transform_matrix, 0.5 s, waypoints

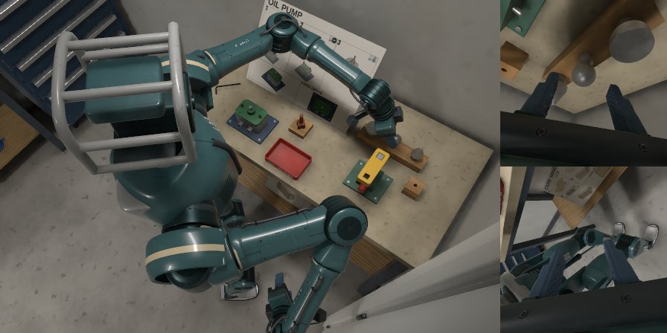R 223 -252 45, 9 65 -75, 23 -75 -62, 50. L 618 127 105, 42 -11 -90, 26 96 0, 62. Base. Camera 212 -381 1100, -3 43 -90, 99 -13 -9
right matrix: 0.970 0.228 0.087 0.223 0.118 -0.749 0.652 -0.252 0.214 -0.622 -0.754 0.045; gripper: 0.050
left matrix: -0.869 0.264 0.419 0.618 0.238 0.964 -0.114 0.127 -0.434 0.000 -0.901 0.105; gripper: 0.062
base: 0.000 0.000 0.000

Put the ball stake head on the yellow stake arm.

right matrix: 0.970 0.228 0.087 0.223 0.117 -0.749 0.652 -0.252 0.213 -0.622 -0.753 0.045
left matrix: -0.871 0.272 0.410 0.636 0.246 0.962 -0.116 0.122 -0.426 -0.001 -0.905 0.065
